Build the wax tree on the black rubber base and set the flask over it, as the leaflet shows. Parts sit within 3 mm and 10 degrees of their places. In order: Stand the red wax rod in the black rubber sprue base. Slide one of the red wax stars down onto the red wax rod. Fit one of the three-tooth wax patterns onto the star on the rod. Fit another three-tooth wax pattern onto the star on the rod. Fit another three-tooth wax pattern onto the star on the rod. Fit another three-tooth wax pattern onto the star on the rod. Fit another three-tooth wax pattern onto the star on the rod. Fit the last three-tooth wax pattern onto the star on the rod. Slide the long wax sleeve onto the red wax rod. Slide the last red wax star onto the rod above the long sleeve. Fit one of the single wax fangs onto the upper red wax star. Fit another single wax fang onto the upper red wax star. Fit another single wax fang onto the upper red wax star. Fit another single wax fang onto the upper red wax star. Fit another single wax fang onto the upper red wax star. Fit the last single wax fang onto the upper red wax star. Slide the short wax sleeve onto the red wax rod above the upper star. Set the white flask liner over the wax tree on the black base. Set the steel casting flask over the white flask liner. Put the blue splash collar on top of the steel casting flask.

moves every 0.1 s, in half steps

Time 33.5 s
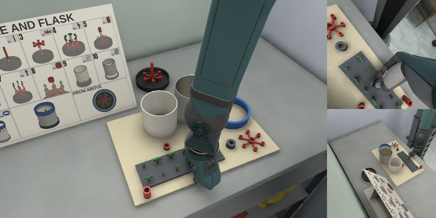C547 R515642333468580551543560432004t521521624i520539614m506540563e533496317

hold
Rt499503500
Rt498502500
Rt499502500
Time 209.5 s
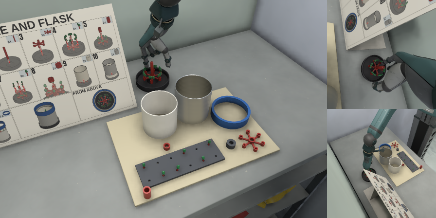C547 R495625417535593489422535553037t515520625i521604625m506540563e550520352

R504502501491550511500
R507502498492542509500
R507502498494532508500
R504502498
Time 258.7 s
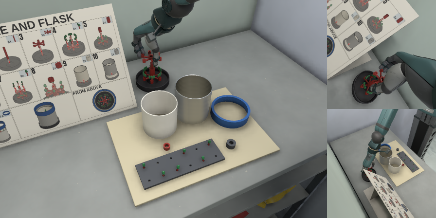C547 R485619418502600503430499572052t515512624i521579625m504579625e550508349

R501508498501496498500
R503512497505492497500
R503514497
R501514498501496498500
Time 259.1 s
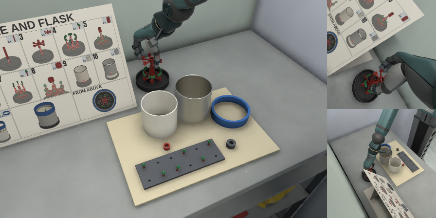C547 R485622417504600505428499569052t515512624i521579625m504579625e550509349

R500514500
R500516500
R500522500
R500526500
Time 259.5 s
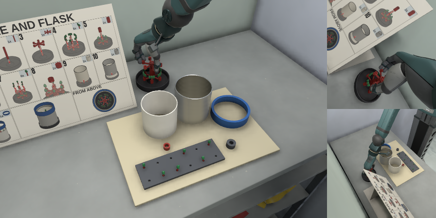C547 R485626417504600505427499569052t515512624i521579625m504579625e549512350

R500520500
R500514500
R500506500
hold
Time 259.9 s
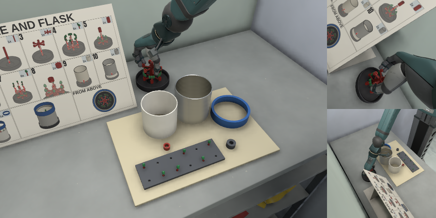C547 R485628417504600505427499569052t515512624i521579625m504579625e549515350

hold
Rt500502500i500499500m500499500
Rt500501500i500499500m500499500
Rt500498500i500502500m500502500
Rt500496500i500505500m500505500
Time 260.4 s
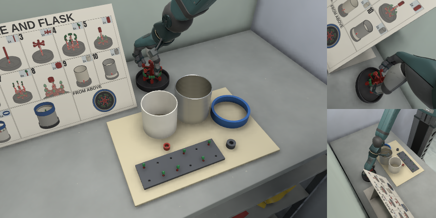C547 R485628417504600505427499569055t515511624i521580625m504580625e549514350

Rt500494500i500507500m500508500
Rt500496500
Rt500498500m500503500
hold
R500496500t500501500
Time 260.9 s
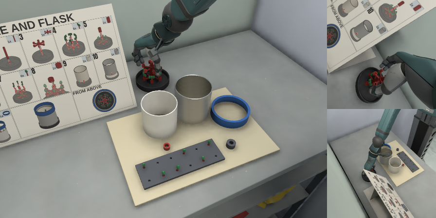C547 R485628417504600505427499569066t515506624i521587625m504587625e549514350

R500486500
R500474500
R502464501
R502464501
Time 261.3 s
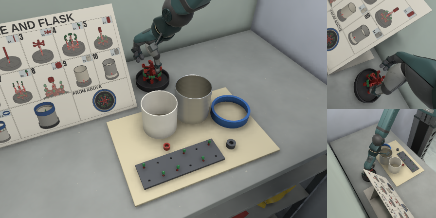C547 R485624417504600505427499569065t515507624i521587625m504587625e550511349

R500466500
R501478498
hold
hold
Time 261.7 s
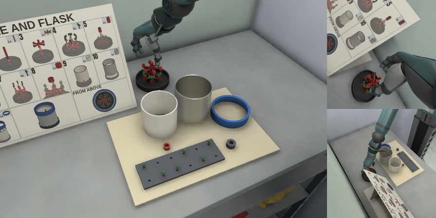C547 R485619417504600505427499569065t515507624i521587625m504587625e550507349

hold
Rt505511500i500487500m500488500
Ri502493502m499492503
Ri501484498m500484496
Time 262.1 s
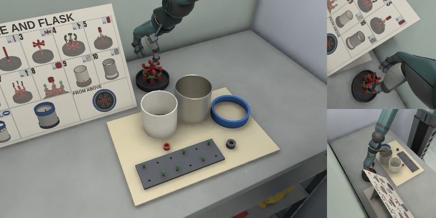C547 R485619417504600505427499569048t519516624i522578626m503579627e550507349

Rt502503500i500484497m501484495
Ri499484497m501484495
Ri499485495m501486493
Ri499486495m501486493
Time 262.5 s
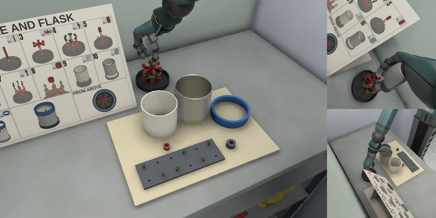C547 R485619417504600505427499569026t520518625i522558621m505559619e550507349

Ri499487495m501487492
Ri499489496m500488491
Ri499490496m500488491
Ri499491496m500489490
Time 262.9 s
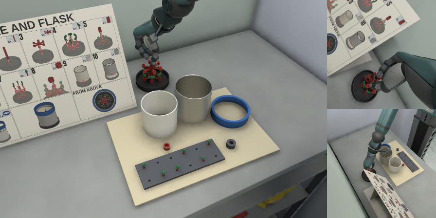C547 R485619417504600505427499569011t521518625i520544616m505543608e550507349

Rm500490489
R500496497501498498500m500491489
R499486489502492494500m500492489
R499476476503482490500m500493488
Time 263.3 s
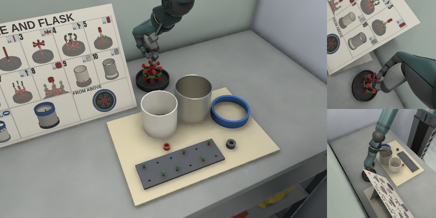C547 R485617416506600507425500566003t521518625i520539613m505532594e550506348

R497478453506468479500m500494488
R496486432508452471500m500497490
R497496412511438465500m500499492
R498500398510428462500m500501494
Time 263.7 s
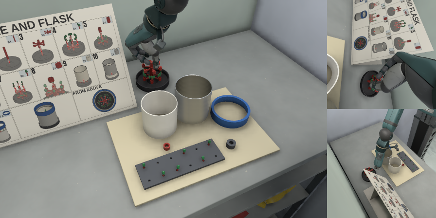C547 R485615401523596519407515534001t521517624i520539613m505528582e548499342

R500500389512422460500m500501495
R503498386510418462500m500502495
R504498384509416464500m500502495
R508498385508416465500m500502495
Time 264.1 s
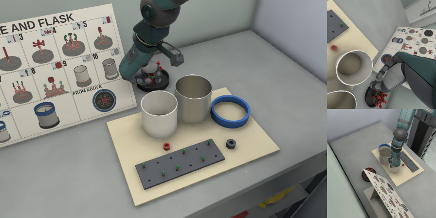C547 R486614379528586543410540480002t521517624i520539613m505531575e545492332

R513500386508414468500m500502495
R516506386507414469500m500502496
R520514387506414471500m500503496
R522524391504412473500m500503496
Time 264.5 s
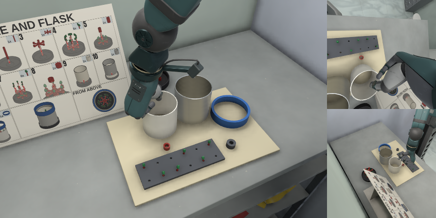C547 R489615356512578561449558437004t521517624i520539613m505534570e542486322

R526534395504412473500m500503496
R528544399500412474500m500503497
R530552406501414477500m500503497
R531556414499420479500m500503497
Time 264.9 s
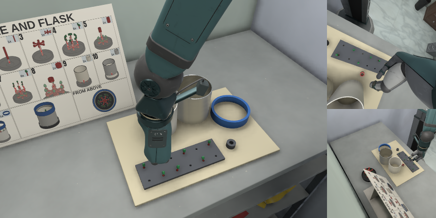C547 R494625336485577562506563423006t521517624i520539613m506538566e537488313

R527556429498432483500m500503497
R522554445497446487500
R512546466499466492500
R507536482498482496500
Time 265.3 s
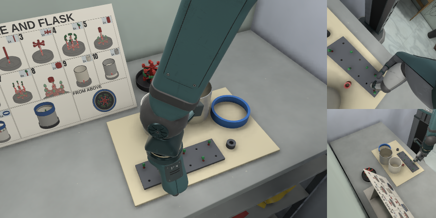C547 R497636326472580554537560429007t521517624i520539613m506540563e531494308

R504520493
R501508498500498500500
hold
hold
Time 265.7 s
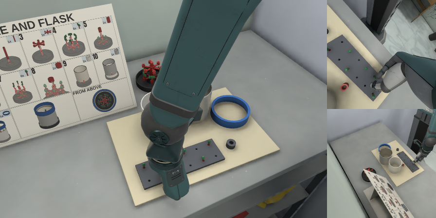C547 R498637325471580553538560430007t521517624i520539613m506541563e530496307

R502510501t500501500
R503522500500502500500
R500524500
R500520500
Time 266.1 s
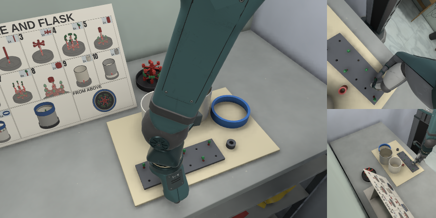C547 R498641325472580553538560430007t521518624i520539613m506541563e529499308

hold
R500504503
hold
hold
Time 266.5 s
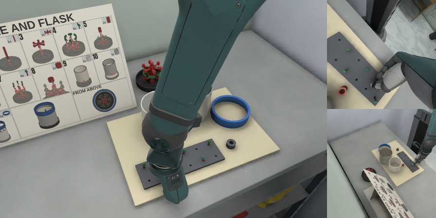C547 R498642325472580553538560430007t521518625i520539613m506541563e528500308

hold
hold
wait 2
Rt500502500
Rt499502500
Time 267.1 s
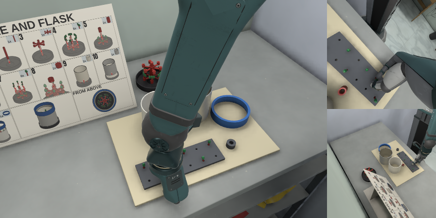C547 R498642325472580553538560430006t521519625i520539613m506541563e528500308

Rt499502500
Rt499502500
hold
Rt500502500
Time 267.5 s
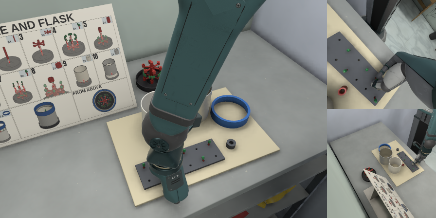C547 R498642325472580553538560430004t520520625i520539613m506541563e528500308

Rt500502500
Rt501502500
Ri500501501
Rt501502500i500502501
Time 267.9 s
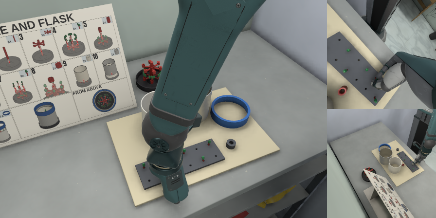C547 R498642325472580553538560430003t520522625i520539614m506541563e528500308

hold
hold
Ri500499500m500500501
Ri500498499
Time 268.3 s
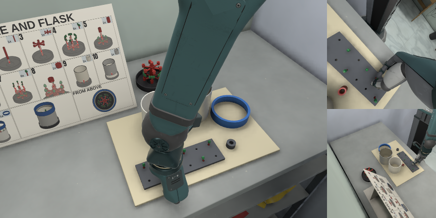C547 R498642325472580553538560430003t521523625i520541615m506540563e528500308

R500496500
R500490500i500498498
R500486500
R500486500i500498499
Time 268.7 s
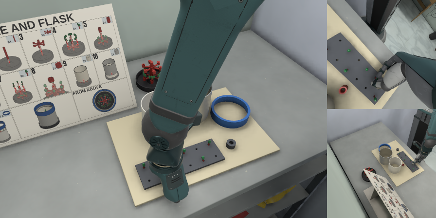C547 R498641325472580553538560430003t521522625i520540613m506540564e529499308

R500480500
R500478500
R501484498
Ri500500501
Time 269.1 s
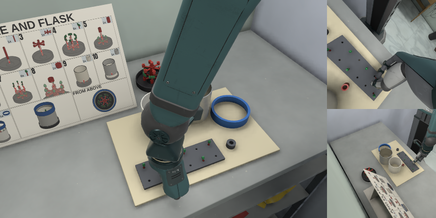C547 R498637325472580553538560430003t521522625i520539614m506540564e530496308

Ri500501501
hold
R500496503i500501500
R499482507
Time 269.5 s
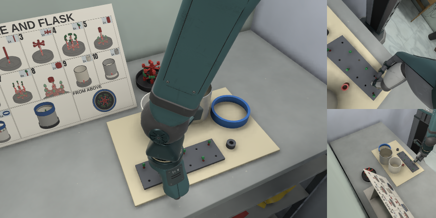C547 R498637325472580553538560430003t521522625i520540615m506540564e530496308

R500468516500502500500
R502454533t501501500i500498499
R504446549500502503500i500498498
R503438572500504503500i500498498
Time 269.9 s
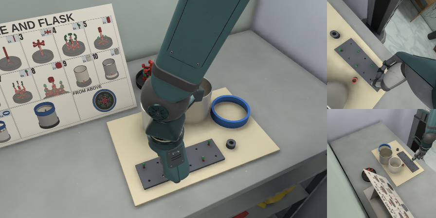C547 R498628332472579554536561429003t521523625i520540614m506540564e535489310

R502438589502504504500
R502442602t500501500i500500501
R501450609502500501500i500500501
R499464615502496501500t499501500i500501501
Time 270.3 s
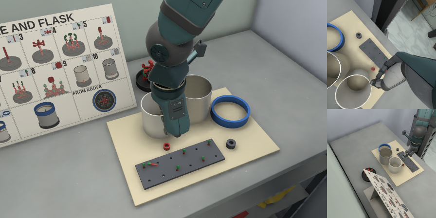C547 R498616352471578555534562430001t522524625i520539614m506540564e544483320

R495476620503494503500
R489490620503492503500
R484500621502492501500
R479510620502492501500
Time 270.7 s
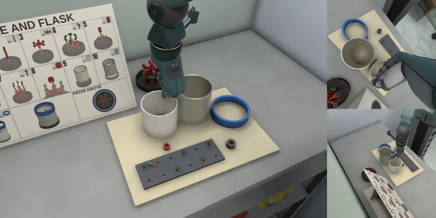C547 R496613377467577554538563432001t521524625i520540614m506540564e547488331

R478520619502490501500
R480528613503490503500
R483532603503492503500
R487536582502494501500
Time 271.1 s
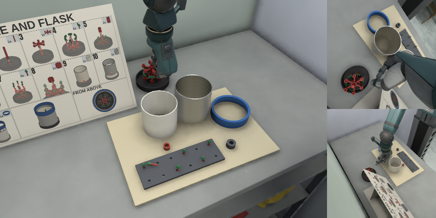C547 R492618401464577553542564436001t521524625i520540614m506540564e546503343

R491540562502496501500
R494538539
R496532520
R498518506
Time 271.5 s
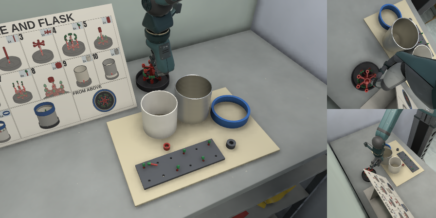C547 R491625411463576553543564437001t521524625i520540614m506540564e546516347

hold
hold
hold
R501506498500498500500
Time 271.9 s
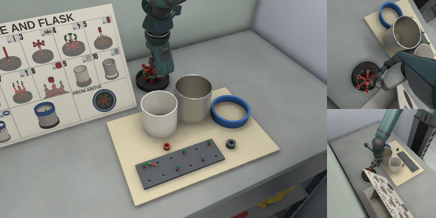C547 R490626411462576553543565437001t521524625i520540614m506540564e546516347

R500510497
R500510497
R500508500
R500510500
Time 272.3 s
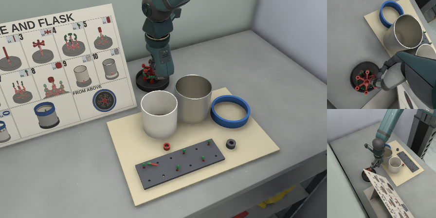C547 R490628410462576553543565437001t521524625i520540614m506540564e545517348

R500510500
R500506500
hold
hold
Rt500496501
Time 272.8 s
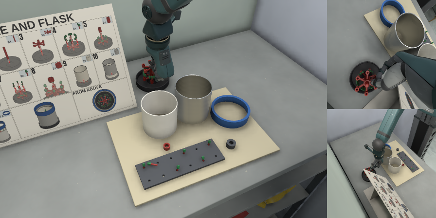C547 R490629410462576553543565437003t521522625i520540614m506540564e545519348

hold
Rt500496501
Rt500496500
hold
Rt500497500
Rt500497500
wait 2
R501500498
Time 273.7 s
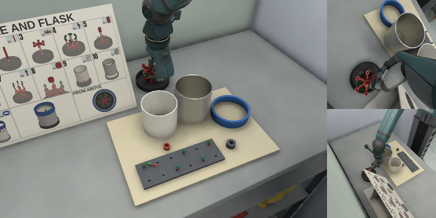C547 R490629410462576553543565437010t520516626i520540614m506540564e545519348

R503498497
R503490497
R503482497
R503470497
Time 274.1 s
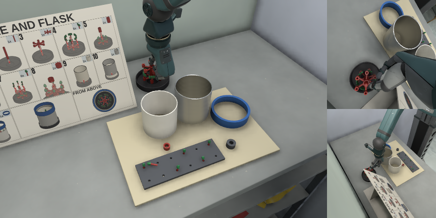C547 R491627410462576553543565438010t520516626i520540614m506540564e545516347

R502462494500502500500
R507454475500508500500
R514452452498514499500
R526458423497520500500
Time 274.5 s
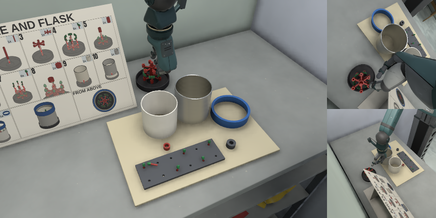C547 R493617403465576555539565434010t520516626i520540614m506540564e547505344

R536468403496522499500
R544476389497516497500
R548484384497510497500
R552498382497504497500
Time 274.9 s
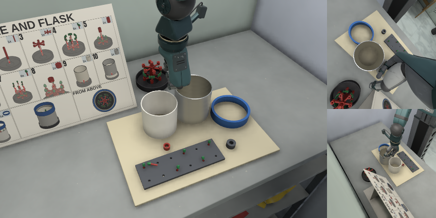C547 R503613380471577557532564430010t520516626i520540614m506540564e549488334

R552512385497500497500
R559530393497496497500
R566546404497492495500
R570560420
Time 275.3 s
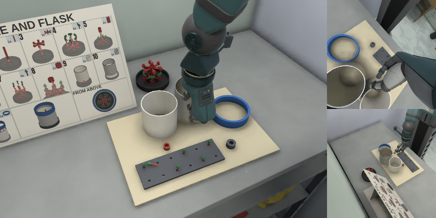C547 R515620358471579555535562430010t520516626i520540614m506540564e549482326

R569568435498494496500
R559566453
R545560467498498499500
R528548479498498499500
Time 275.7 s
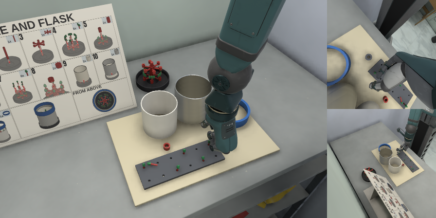C547 R526634348471579553538561430010t520516626i520540614m506540564e545488328

R514536489
R505520497
hold
hold
hold
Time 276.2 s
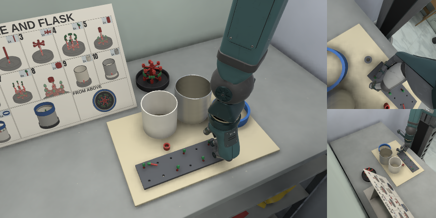C547 R528637348471580553538560430010t520516626i520540614m506540564e542492329

R500512500
R500524500
R500526500
R500520500
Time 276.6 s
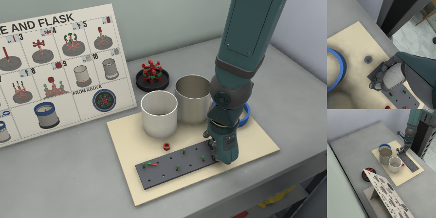C547 R527641348471580553538560430010t520516626i520540614m506540564e541495330

R500510500
R500504500
R499502502i500501501
Ri500501501
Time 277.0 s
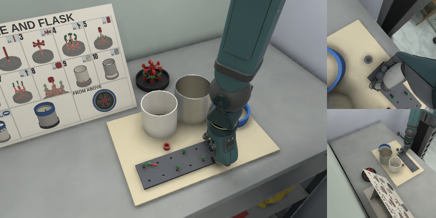C547 R527642347471580553538560430009t520516626i520538613m506540564e540496330

R499502502500502500500
hold
R499502502500500500500
Rt499505500
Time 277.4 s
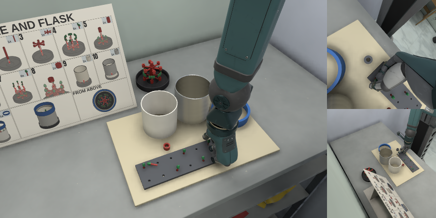C547 R527642347471580553538560430009t520516626i520538613m506540564e540496330

hold
Rt499505500
Rt500505500
Rt501505499i500501500
